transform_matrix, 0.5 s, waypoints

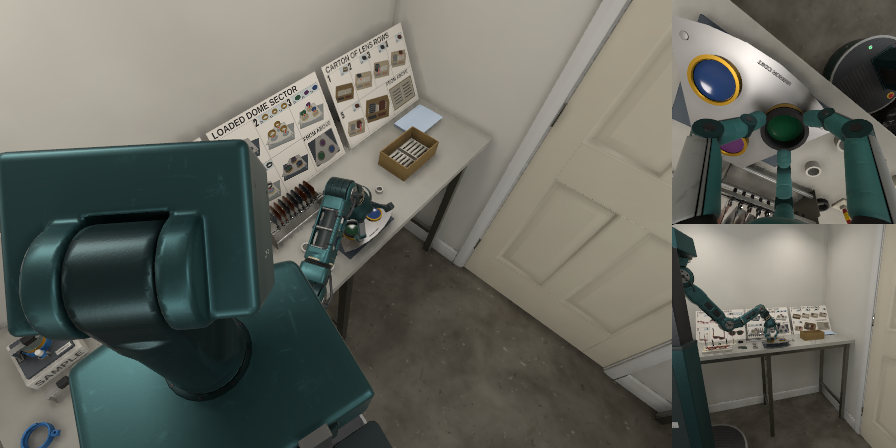R 407 -414 60, 1 0 -100, -36 93 0, 50, tips 0 -32 151, 29 17 151, -29 17 151. Base. Camera -91 -41 965, 48 -30 -82, -51 -86 2
matrix: -0.935 -0.355 0.006 0.407 -0.355 0.935 0.000 -0.414 -0.005 -0.002 -1.000 0.060; gripper: 0.050; thumb: 0.000 -0.032 0.151; index: 0.029 0.017 0.151; middle: -0.029 0.017 0.151
base: 0.000 0.000 0.000

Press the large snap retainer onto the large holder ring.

matrix: -0.935 -0.355 0.006 0.407 -0.355 0.935 0.000 -0.415 -0.005 -0.002 -1.000 0.056; gripper: 0.052; thumb: 0.000 -0.033 0.151; index: 0.031 0.017 0.152; middle: -0.031 0.017 0.152
